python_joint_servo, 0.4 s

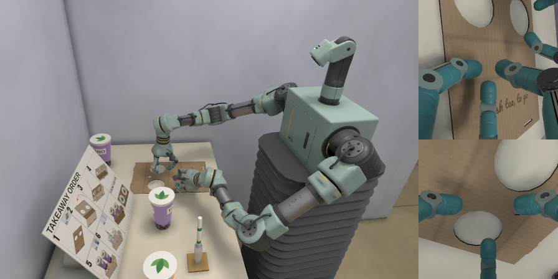R joints 52 39 -48 81 95 -118 75, 565 -320 850, 8 -1 -100, 99 -13 8, 55, tips 0 -36 137, 30 18 137, -30 18 137. L joints 49 6 -80 91 37 -51 -136, 492 -214 850, 42 -70 -58, 29 -50 82, 16, tips 0 17 147, 14 -8 146, -14 -8 147. Torso joints 402. Base. Camera 631 763 1677, -22 -82 -52, -97 22 5
right.servo_j([0.904, 0.676, -0.836, 1.422, 1.660, -2.053, 1.317])
right.gripper.move(0.055)
right.move_thumb(0.000, -0.036, 0.137)
right.move_index(0.030, 0.018, 0.137)
right.move_middle(-0.030, 0.018, 0.137)
left.servo_j([0.851, 0.099, -1.403, 1.583, 0.654, -0.888, -2.377])
left.gripper.move(0.016)
left.move_thumb(0.000, 0.017, 0.147)
left.move_index(0.014, -0.008, 0.146)
left.move_middle(-0.014, -0.008, 0.147)
torso.move(0.402)
base.move(0.000, 0.000, 0.000)

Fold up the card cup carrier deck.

right.servo_j([0.932, 0.556, -0.856, 1.105, 1.662, -2.042, 1.154])
right.move_thumb(0.000, -0.036, 0.138)
right.move_index(0.031, 0.018, 0.137)
right.move_middle(-0.031, 0.018, 0.137)
left.servo_j([0.818, 0.051, -1.433, 1.424, 0.585, -0.748, -2.433])
left.gripper.move(0.017)
left.move_index(0.014, -0.008, 0.147)
left.move_middle(-0.015, -0.008, 0.147)
